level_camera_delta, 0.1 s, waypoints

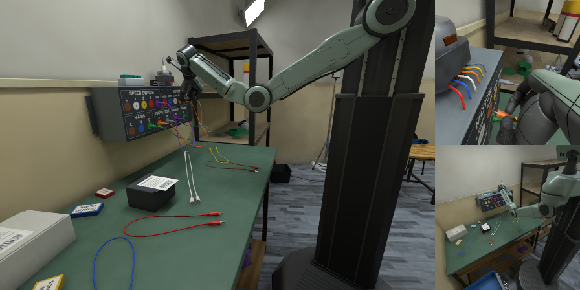R -168 65 1033, -42 88 22, 50 2 87, 0, tips 23 42 129, 25 67 131, 8 55 75, -14 52 67. Base. Camera 1173, -1 28 96, 100 3 0

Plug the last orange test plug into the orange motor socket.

R496498501501500500501t501505498i501495497m500499501r500500500 B500500500
